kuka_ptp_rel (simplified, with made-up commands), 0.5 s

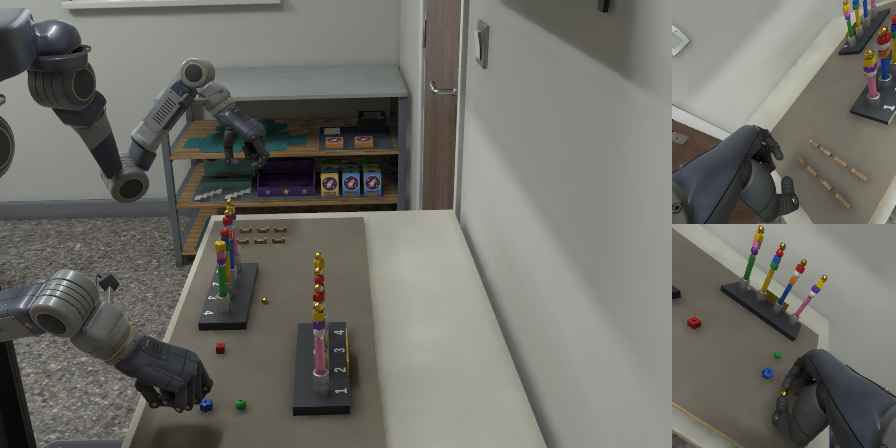R joints -67 -23 101 108 47 -77 -25, 391 -377 797, 4 10 -99, 100 5 5, 2, tips 18 33 107, 18 57 108, 7 44 67, -10 42 59, -22 41 54. L joints 67 35 -39 114 50 -104 -20, 420 322 920, 0 0 -100, -93 37 0, 14, tips 17 -27 107, 17 -67 107, 7 -43 74, -10 -40 66, -22 -39 60. Torso joints 530. Base. Camera 631 -1271 1462, -1 92 -39, 100 0 -3

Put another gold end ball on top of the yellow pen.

R: PTP_REL {A1 22.36, A2 4.00, A3 -27.72, A4 14.49, A5 -13.50, A6 7.00, A7 -8.23}
R: GRIP(0.3)
R: SET_thumb({thumb_x 0.9, thumb_y 0.1, thumb_z -1.0})
L: PTP_REL {A1 0.00, A2 -0.02, A3 -0.01, A4 0.06, A5 -0.02, A6 -0.02, A7 0.03}
L: GRIP(14.4)
